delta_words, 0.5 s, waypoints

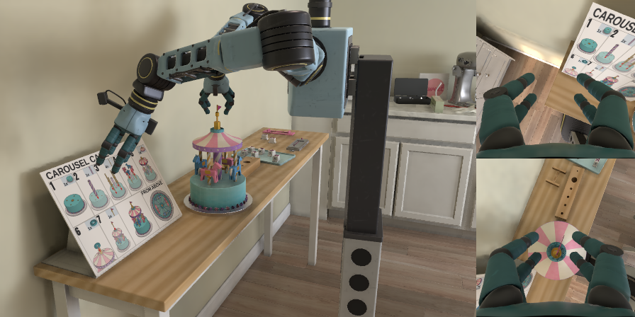R -73 277 1505, -1 87 50, 100 3 -3, 48, tips 19 -32 131, 19 32 131, -19 31 131, -19 -32 131. L -280 290 953, -50 87 1, 2 0 100, 61, tips 19 39 131, 19 -39 131, -19 -39 131, -19 39 131. Base. Camera 1483, 0 29 96, 100 0 0

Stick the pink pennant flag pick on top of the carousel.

R right 9 up 67 away 49 ccw 11 close 1t500499500i500500500m500500500r500500500 L right 0 tipaway 0 open 1t500500500i500500500m500499500r500500500
